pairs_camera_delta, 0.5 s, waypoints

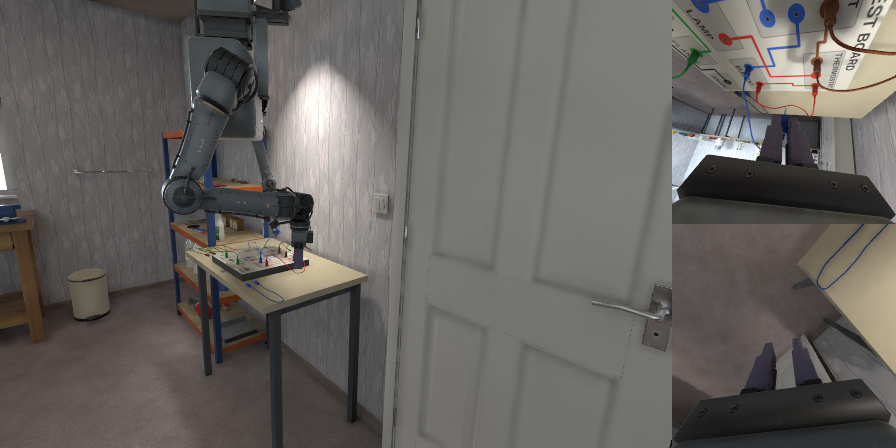R -128 135 1147, -6 97 23, -8 -23 97, 25. L -303 32 1697, 24 83 -51, 94 -5 35, 11. Base. Camera 1355, 2 -98 -20

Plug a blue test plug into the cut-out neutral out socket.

R: position x=+0 y=+0 z=+0 | L: position x=-35 y=+56 z=+68 rotation rx=+0.5 ry=-2.4 rz=-0.7 grip=-11 | base forward=+0 left=+0 turn_left=+0.0
